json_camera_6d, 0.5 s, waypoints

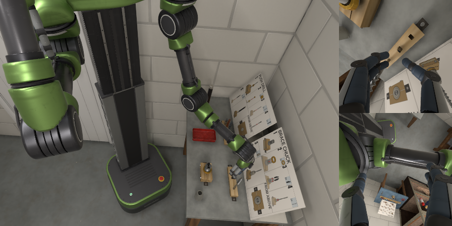R -323 -186 557, -4 63 78, 49 69 -53, 126, tips 0 -75 146, 12 74 147, -12 74 147. L 367 333 1228, -21 75 62, 82 -21 53, 28, tips 0 23 145, 12 -22 147, -12 -22 147. Camera 2034, 4 -63 -78
{"right": {"position": [-0.323, -0.186, 0.557], "rotation": [0.873, -0.355, 0.335, 0.486, 0.693, -0.532], "gripper": 0.126, "thumb": [0.000, -0.075, 0.146], "index": [0.012, 0.074, 0.147], "middle": [-0.012, 0.074, 0.147]}, "left": {"position": [0.367, 0.333, 1.228], "rotation": [-0.528, -0.623, 0.578, 0.824, -0.209, 0.527], "gripper": 0.028, "thumb": [0.000, 0.023, 0.145], "index": [0.012, -0.022, 0.147], "middle": [-0.012, -0.022, 0.147]}}

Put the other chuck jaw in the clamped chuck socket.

{"right": {"position": [-0.323, -0.186, 0.557], "rotation": [0.873, -0.354, 0.334, 0.485, 0.693, -0.533], "gripper": 0.126, "thumb": [0.000, -0.075, 0.146], "index": [0.012, 0.074, 0.147], "middle": [-0.012, 0.074, 0.147]}, "left": {"position": [0.368, 0.343, 1.240], "rotation": [-0.499, -0.644, 0.580, 0.840, -0.196, 0.506], "gripper": 0.027, "thumb": [0.000, 0.023, 0.145], "index": [0.012, -0.022, 0.147], "middle": [-0.012, -0.022, 0.147]}}
